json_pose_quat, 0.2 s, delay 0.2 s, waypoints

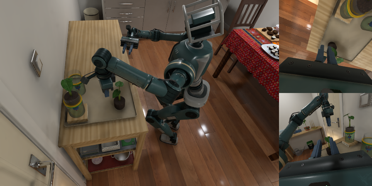R 385 244 266, -27 96 -1, 96 27 1, 26. L 330 565 254, 0 0 -100, 72 -69 0, 12. Base. Camera 24 976 870, 21 -61 -77, -91 -41 8
{"right": {"position": [0.385, 0.244, 0.266], "rotation": [0.557, -0.428, -0.568, -0.429], "gripper": 0.026}, "left": {"position": [0.330, 0.565, 0.254], "rotation": [0.001, 0.920, 0.391, -0.002], "gripper": 0.012}, "base": [0.000, 0.000, 0.000]}

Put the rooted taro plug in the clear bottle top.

{"right": {"position": [0.386, 0.243, 0.266], "rotation": [0.555, -0.433, -0.567, -0.428]}, "left": {"position": [0.331, 0.565, 0.253], "rotation": [0.000, 0.921, 0.390, 0.000]}, "base": [-0.019, -0.025, 0.123]}
